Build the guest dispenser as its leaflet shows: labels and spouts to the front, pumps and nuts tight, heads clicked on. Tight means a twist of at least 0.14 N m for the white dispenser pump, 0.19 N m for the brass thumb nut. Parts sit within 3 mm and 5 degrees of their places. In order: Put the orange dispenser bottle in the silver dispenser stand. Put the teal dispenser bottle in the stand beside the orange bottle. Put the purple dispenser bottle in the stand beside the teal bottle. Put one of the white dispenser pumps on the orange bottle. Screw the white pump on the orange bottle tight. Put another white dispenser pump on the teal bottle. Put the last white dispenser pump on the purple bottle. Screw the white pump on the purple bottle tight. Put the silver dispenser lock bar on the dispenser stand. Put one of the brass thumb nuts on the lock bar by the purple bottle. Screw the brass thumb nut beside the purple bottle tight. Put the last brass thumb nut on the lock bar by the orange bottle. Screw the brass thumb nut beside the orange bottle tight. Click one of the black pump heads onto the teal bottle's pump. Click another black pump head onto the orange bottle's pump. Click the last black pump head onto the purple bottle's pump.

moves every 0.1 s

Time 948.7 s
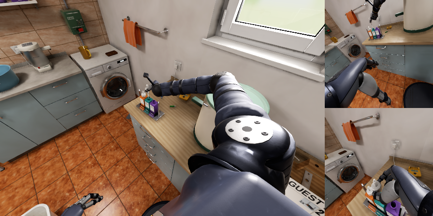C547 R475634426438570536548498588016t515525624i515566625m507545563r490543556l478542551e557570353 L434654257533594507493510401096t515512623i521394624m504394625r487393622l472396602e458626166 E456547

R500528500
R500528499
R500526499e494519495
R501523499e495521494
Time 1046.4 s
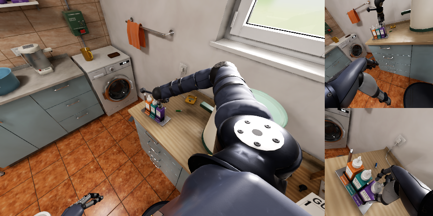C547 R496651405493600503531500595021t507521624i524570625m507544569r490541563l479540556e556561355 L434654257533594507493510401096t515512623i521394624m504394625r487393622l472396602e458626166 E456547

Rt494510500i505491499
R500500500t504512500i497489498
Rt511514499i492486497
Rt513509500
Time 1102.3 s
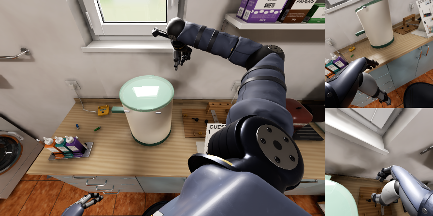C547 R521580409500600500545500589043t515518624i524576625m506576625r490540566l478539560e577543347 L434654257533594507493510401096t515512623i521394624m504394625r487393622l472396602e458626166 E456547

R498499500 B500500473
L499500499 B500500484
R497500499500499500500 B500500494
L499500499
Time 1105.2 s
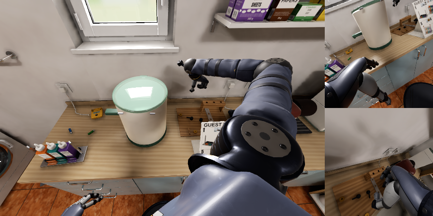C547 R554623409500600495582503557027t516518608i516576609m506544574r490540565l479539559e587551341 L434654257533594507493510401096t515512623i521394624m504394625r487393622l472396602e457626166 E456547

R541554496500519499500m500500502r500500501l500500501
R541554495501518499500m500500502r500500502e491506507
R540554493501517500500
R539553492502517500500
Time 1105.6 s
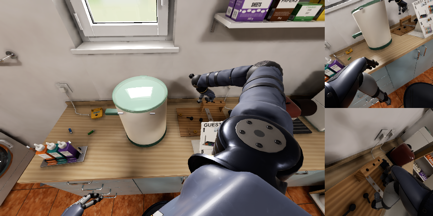C547 R572647407499600496595503532027t516518607i516576608m506544574r490540566l479539560e583555344 L434654257533594507493510401096t515512623i521394624m504394625r487393622l472396602e457626166 E456547

R539554490502517499500
R534549490502515499500
R527543491501512499500
R520534493501508499500
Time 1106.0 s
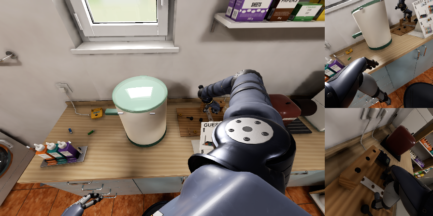C547 R588670403499600498600501508027t516518607i516576608m506544574r490540566l479539560e575566347 L434654257533594507493510401096t515512623i521394624m504394625r487393622l472396602e457626166 E456547

R513525494
R507515496
hold
hold
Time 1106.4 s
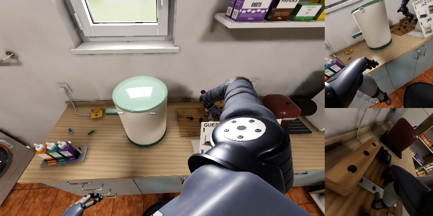C547 R593679401499600499600501503027t516518607i516576608m506544574r490540566l479539560e572571347 L434654257533594507493510401096t515512623i521394624m504394625r487393622l472396602e457626166 E456547

hold
hold
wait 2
R500506500
R500513500
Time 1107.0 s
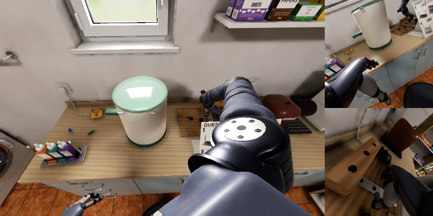C547 R593680401499600499600501504027t516518607i516576608m506544574r490540566l479539560e571572347 L434654257533594507493510401096t515512623i521394624m504394625r487393622l472396602e457626166 E456547

R499517500501500499500
R500518500e485517500
R500516500
R500511500500499500500
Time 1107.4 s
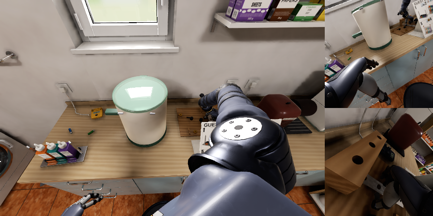C547 R593688401500600500600500504027t516518607i516576608m506544574r490540566l479539560e565580347 L434654257533594507493510401096t515512623i521394624m504394625r487393622l472396602e457626166 E456547

R500506500
hold
hold
hold
hold
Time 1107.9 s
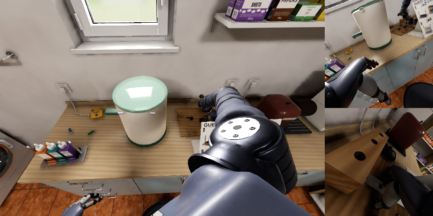C547 R593689402500600500600500504027t516518607i516576608m506544574r490540566l479539560e564581346 L434654257533594507493510401096t515512623i521394624m504394625r487393622l472396602e457626166 E456547

Rt501509500i501491500
Rt502512500i502488500
Rt501507500i500496500
Rt500500499i500500499m500500499r500500499l500500499
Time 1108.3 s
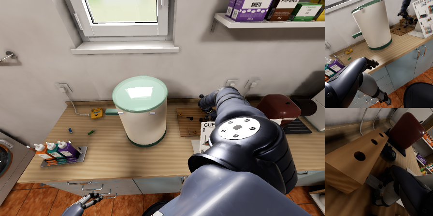C547 R593689402500600500600500504016t517525607i517568608m506544574r490540566l479539560e564581346 L434654257533594507493510401096t515512623i521394624m504394625r487393622l472396602e457626166 E456547

Rt500501498i500499498m500500497r500500497l500500497
Ri500497498
Rt500503499i500496499m500500497r500500497l501500497
Rm500500497r500501498
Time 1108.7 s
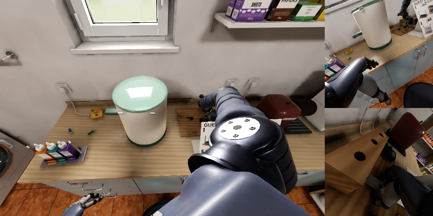C547 R593689402500600500600500504016t517525606i517568607m506544571r490540563l479539557e564581346 L434654257533594507493510401096t515512623i521394624m504394625r487393622l472396602e457626166 E456547

Rt501504499i501496499r500501498l500501498
Rt501505499i501495499m500500498r500501498
Rt501506498m500500498r500501498l500501499
R500497500i501494498m500500498r500501498l500500499
R500491500t501508498i501493498m500500498r500501498l500500498
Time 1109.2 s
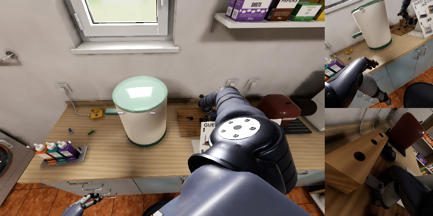C547 R593689402500600500600500504016t517525606i517568608m506544567r490542560l478540555e565581347 L434654257533594507493510401096t515512623i521394624m504394625r487393622l472396602e457626166 E456547

R502485499499498500500
R506481496497493500500t500509497i501491497m500501498r500501498l500501498
R510481492495487499500
R513485489494484499500t500510496i501490496m500501498r499501498
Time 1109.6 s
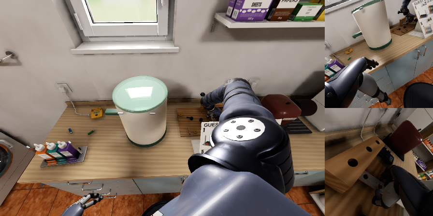C547 R595681400501600496599499515016t517526607i517568608m506545565r490543558l478541552e572571347 L434654257533594507493510401096t515512623i521394624m504394625r487393622l472396602e457626166 E456547

R514489489493482499500
R513491490493481498500
R513492490493482497500
R513493489493482497500
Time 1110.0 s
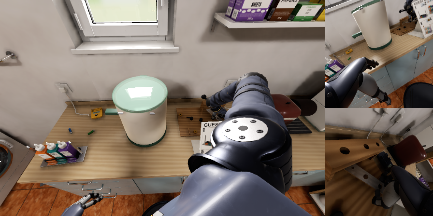C547 R601677395507599486591499541016t517526607i517568608m506545564r489543557l478541552e580565344 L434654257533594507493510401096t515512623i521394624m504394625r487393622l472396602e457626166 E456547

R513493488494482497500
R513492488494482496500m500500499r500500499l500501499
R511488491495485496500
R507481494497490498500
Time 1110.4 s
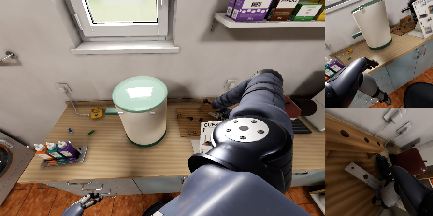C547 R607673390517597480577499564016t517526607i517568608m506545563r490543556l478542551e587559340 L434654257533594507493510401096t515512623i521394624m504394625r487393622l472396602e457626166 E456547

R503473497499495499500
R502469498
R501470499500499500500
R500474500
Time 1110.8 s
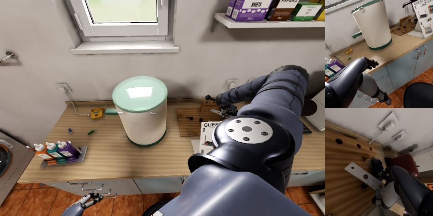C547 R609663389519596480574499567016t517526607i517568608m506545563r490543556l478542551e596552333 L434654257533594507493510401096t515512623i521394624m504394625r487393622l472396602e457626166 E456547

R500483500
R500493500
hold
R499500501
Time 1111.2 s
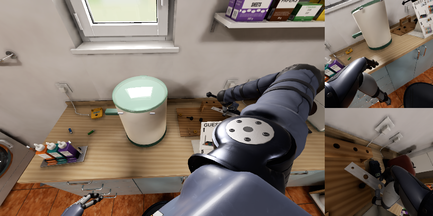C547 R609657389519596480574499568016t517526607i517568608m506545563r490543556l478542551e599550330 L434654257533594507493510401096t515512623i521394624m504394625r487393622l472396602e457626166 E456547

hold
hold
hold
R500488499
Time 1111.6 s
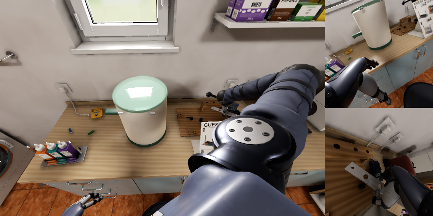C547 R608657389519596480574499568016t517526607i517568608m506545563r490543556l478542551e598550330 L434654257533594507493510401096t515512623i521394624m504394625r487393622l472396602e457626166 E456547

R498478500
R491475503
R481477506501499501500
R468475511502497502500
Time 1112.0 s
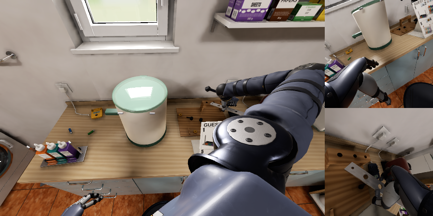C547 R602646391518597482573499568016t517526607i517568608m506545563r490543556l478542551e602548326 L434654257533594507493510401096t515512623i521394624m504394625r487393622l472396602e457626166 E456547

R456472514502496502500
R448469516503495503500
R444466516504495504500
R443463516504494504500
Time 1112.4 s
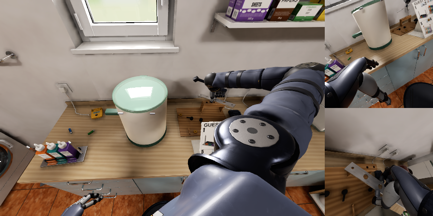C547 R583633397515598487568499573016t517526607i517568608m506545563r490543556l478542551e601548327 L434654257533594507493510401096t515512623i521394624m504394625r487393622l472396602e457626166 E456547

R443462515503494504500
R445461513503495504500
R445460512504494504500
R446458512504494505500
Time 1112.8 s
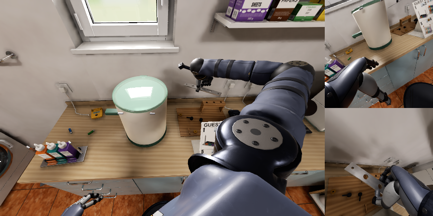C547 R555614404509599495561499579016t517526607i517568608m506545563r490543556l478542551e596549333 L434654257533594507493510401096t515512623i521394624m504394625r487393622l472396602e457626166 E456547

R448456510503494505500
R449454508503494505500
R451453507503495504500
R456454506503495504500e477495518 Le501500500
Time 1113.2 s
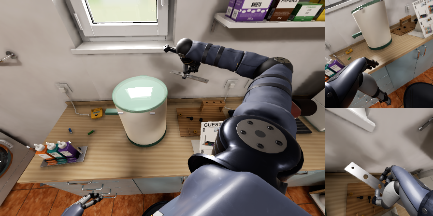C547 R533594408502600500554499584016t517526607i517568608m506545563r490543556l478542551e587550341 L434654257533594507493510401096t515512623i521394624m504394625r487393622l472396602e457626166 E456547

R461457504502495504500
R470464503502497503500
R479474501
R489485500
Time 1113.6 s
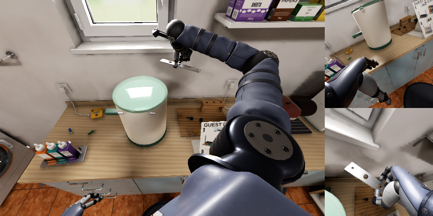C547 R521580409499600502551499586016t517526607i517568608m506545563r490543556l478542551e579548347 L434654257533594507493510401096t515512623i521394624m504394625r487393622l472396602e458626166 E456547

R497495500
R500500500500499501500
R500500500i502489495
R500500500500500500500
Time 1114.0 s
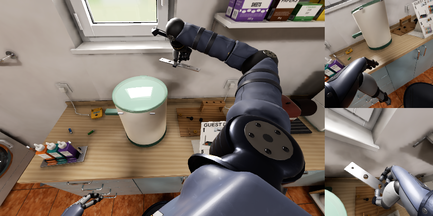C547 R521580409498600502550499587016t517526607i517568608m506545563r490543556l478542551e578547347 L434654257533594507493510401096t515512623i521394624m504394625r487393622l472396602e457626166 E456547

hold
B500500506
B500500517
B500500531
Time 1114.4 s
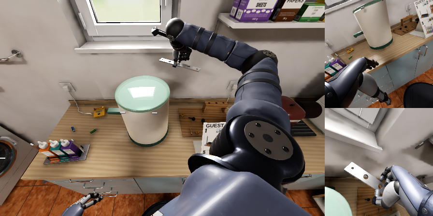C547 R521580409498600502550499586016t517526607i517568608m506545563r490543556l478542551e579547346 L434654257533594507493510401096t515512623i521394624m504394625r487393622l472396602e456626167 E456547

R498499499 L499500499 B500500542
R497499499 B500500552
R497499499 B500500561
L499500499 B500500568
